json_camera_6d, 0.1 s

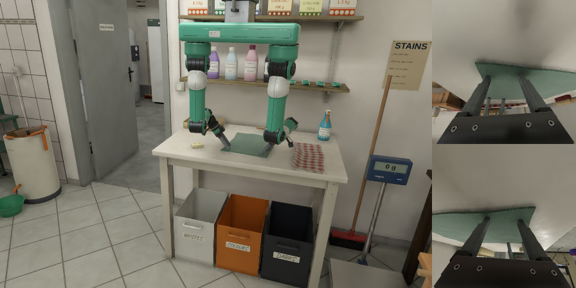R 289 42 1675, -48 62 62, -60 28 -75, 63. L 78 13 1736, 57 78 26, 8 -36 93, 62. Base. Camera 666, 2 -93 -37
{"right": {"position": [0.289, 0.042, 1.675], "rotation": [0.640, 0.732, -0.231, -0.596, 0.285, -0.750], "gripper": 0.063}, "left": {"position": [0.078, 0.013, 1.736], "rotation": [-0.820, 0.507, 0.266, 0.076, -0.364, 0.928], "gripper": 0.062}, "base": [0.000, 0.000, 0.000]}

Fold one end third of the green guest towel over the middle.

{"right": {"position": [0.281, 0.053, 1.654], "rotation": [0.642, 0.732, -0.230, -0.594, 0.285, -0.752], "gripper": 0.063}, "left": {"position": [0.069, 0.025, 1.716], "rotation": [-0.821, 0.506, 0.265, 0.075, -0.364, 0.928], "gripper": 0.062}, "base": [0.000, 0.000, 0.000]}
